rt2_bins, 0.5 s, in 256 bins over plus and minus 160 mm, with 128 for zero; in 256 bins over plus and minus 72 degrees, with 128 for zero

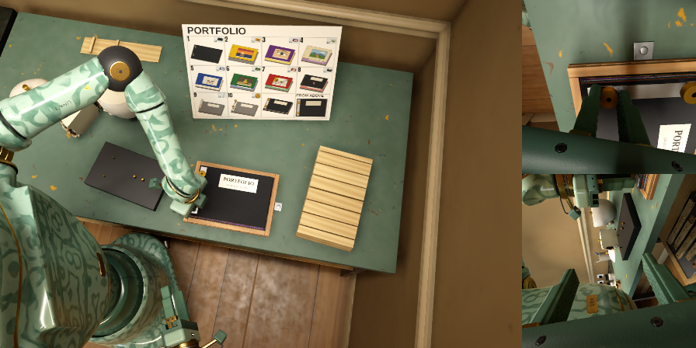R 293 -122 918, 1 99 -17, 16 -17 -97, 73. L 401 103 828, -1 0 -100, 72 70 -1, 20. Base. Camera 491 -223 2019, 9 28 -96, 94 -33 0

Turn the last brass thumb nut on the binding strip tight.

0 128 128 128 128 128 128 85 128 128 128 128 128 127 174 128 128 128
